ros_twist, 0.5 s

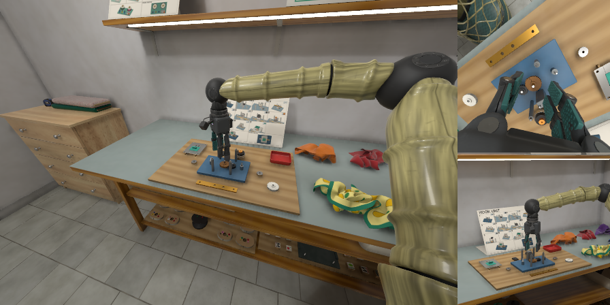R 694 -46 128, -2 -1 -100, 95 30 -2, 50. Base. Head -7 32. Camera 139 -11 464, 84 -10 -54, -12 -99 0

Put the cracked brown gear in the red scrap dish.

twist: {linear: {x: 0.006, y: -0.002, z: -0.025}, angular: {x: 0.01, y: -0.01, z: 0.03}}
gripper: {position: 0.050}
cmd_vel: {linear: {x: 0.000, y: 0.000}, angular: {z: 0.000}}
head: {pan: 0.00, tilt: 0.00}
